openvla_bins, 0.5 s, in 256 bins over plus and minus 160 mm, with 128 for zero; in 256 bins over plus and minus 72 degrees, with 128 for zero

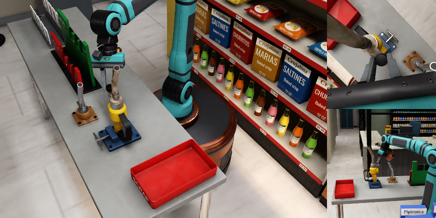R -194 -83 1204, 0 92 38, -100 -1 2, 26. Camera 1789, -1 -74 -68

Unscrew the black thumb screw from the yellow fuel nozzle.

128 129 127 127 57 62 39
